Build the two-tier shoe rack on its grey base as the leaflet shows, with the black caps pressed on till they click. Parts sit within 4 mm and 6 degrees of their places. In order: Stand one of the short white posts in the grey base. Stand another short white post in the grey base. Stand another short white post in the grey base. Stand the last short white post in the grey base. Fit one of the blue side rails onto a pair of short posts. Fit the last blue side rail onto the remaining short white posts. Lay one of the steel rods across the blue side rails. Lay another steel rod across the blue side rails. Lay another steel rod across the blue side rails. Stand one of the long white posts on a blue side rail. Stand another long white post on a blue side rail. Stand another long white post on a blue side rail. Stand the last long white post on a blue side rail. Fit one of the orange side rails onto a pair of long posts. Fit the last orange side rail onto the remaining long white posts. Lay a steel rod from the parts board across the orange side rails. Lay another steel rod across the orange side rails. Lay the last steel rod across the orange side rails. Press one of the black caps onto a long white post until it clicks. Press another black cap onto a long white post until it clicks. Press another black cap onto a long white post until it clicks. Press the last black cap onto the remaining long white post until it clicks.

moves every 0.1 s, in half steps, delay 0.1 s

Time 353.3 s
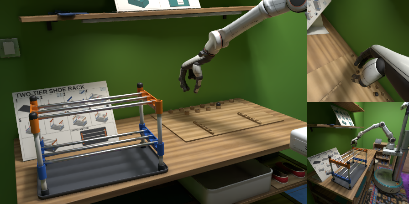C517 R544601642497600503427496569036t521538677i534595678m509596678r486557594l470556585e636497550

R571534576501506498500
R569534576501506498500
R569534576501506498500
R570536578500506500500
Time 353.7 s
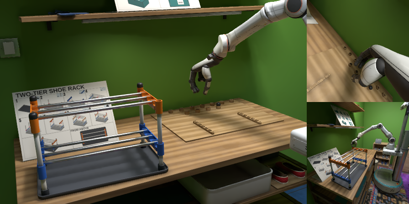C517 R560609661499600502431498572036t521538677i534595678m509596678r486557594l470556585e639502560

R569534576500506500500
R569534576501506498500
R569534576501506498500
R569536576
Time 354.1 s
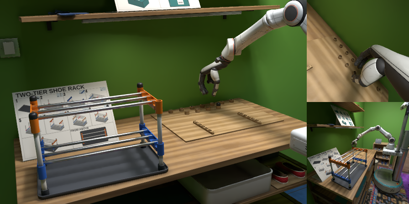C517 R573616676500600500433499575036t521538677i534595678m509596678r486557594l470556585e642511570

R568536573502504501500
R563538567500506500500
R545542550
R525544527
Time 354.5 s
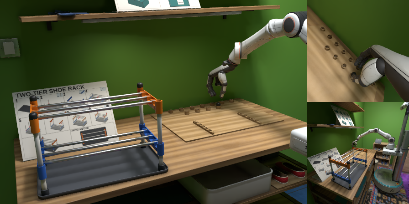C517 R589625694500600499436501577036t521538677i534595678m509596678r486557594l470556585e646522580

R508528509
hold
hold
hold
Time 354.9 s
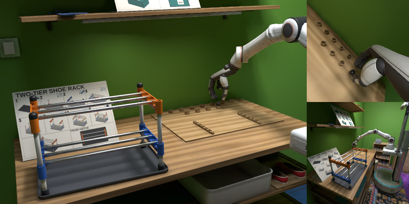C517 R590630697500600500436500577036t521538677i534595678m509596678r486557594l470556585e647528584

hold
hold
hold
R499500498
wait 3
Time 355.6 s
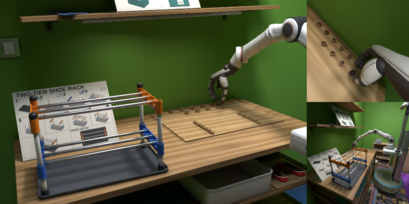C517 R590630696500600500436500577036t521538677i534595678m509596678r486557594l470556585e647527583

R502520499500502500500
R502540499t500504500i500497500m500497500
R502550499t500506500i500494500m500495500
R502538501t500506500
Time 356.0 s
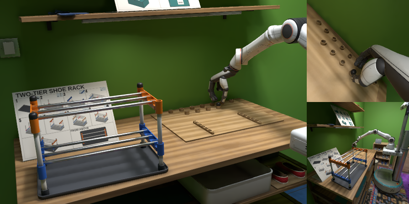C517 R590634696500600499437501578035t521538677i534595678m509595678r486557594l470556585e647529584

R502524499t500505500i500494500m500495500
Rt500505500i500494500m500495500
Rt500501500i500494500m500495500
Rt500499500i500494500m500495500
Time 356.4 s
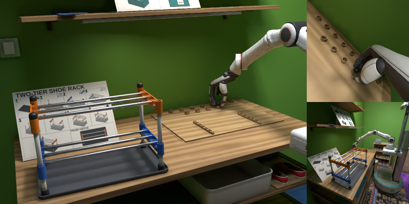C517 R590639696500600500437501578021t521545677i534587678m509588678r486557594l470556585e646532585

Ri500499499m500495500
Rt500504499i500498499m500499500
Rt501509498i499497499m500500499r500500498l500500498
R501498498i499496499m500500499r500500496l500500496
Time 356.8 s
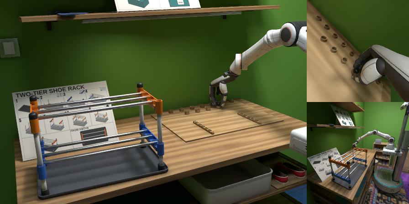C517 R590639697500600500437500578020t521543677i534584678m509584678r486557594l470556585e646532585

R501484498m500498499r500500496l501500496
R501468498r500500496l501501496
R502464499r500500496l501501496
R502470499r500500496
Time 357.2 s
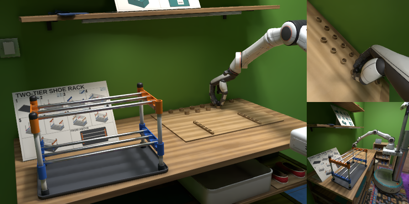C517 R590636696500600500437500578018t521545677i534584678m509585678r486557589l470556580e647530585

R502484499i499495499r500501496l500501497
R501494498
Rr499502498l500501498
Rr499502498
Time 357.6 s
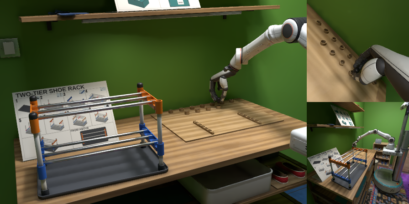C517 R590632696500600500437500578018t521545677i534584679m509585678r486557585l470557576e647528584

R500498494t501507498l500501498
R487490473500498500500r500502498
R474480448500496500500t502508498m499497498r500502498
R461472423502492501500
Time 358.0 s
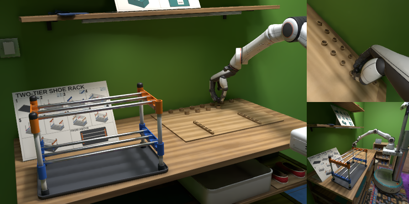C517 R589631694500600500437500577018t521545677i534584679m509585678r486559582l469559574e647526583

R455466409500492500500r499501498l500500499
R452464404498492499500
R452464404498492499500i499494498m500498500l500501499
R453466402498490499500
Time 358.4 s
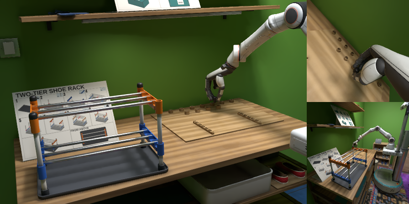C517 R580624676500600501433499574017t521545677i534584679m508584677r485561580l469559573e644511572

R453464402498490501500
R452464404498492501500
R452464404496492499500
R452464404496490499500
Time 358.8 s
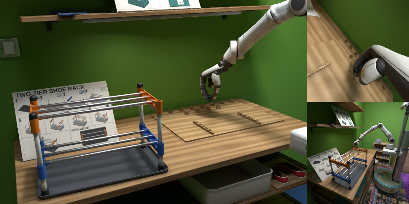C517 R570616656499600501428499570017t521545677i534584679m508584678r485561580l468560573e643500559

R452464406498490501500
R452464404498492501500
R454464404498492499500
R454464406498490499500
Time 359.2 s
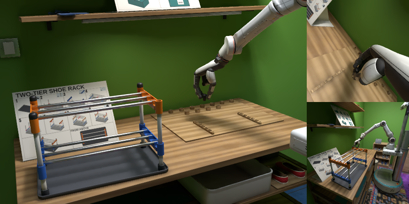C517 R559608635499600501424499565017t521545677i534584679m508584678r485561580l468560573e643491546

R452464406498490501500
R452464404498492501500
R452464404498492499500
R452464404498492499500
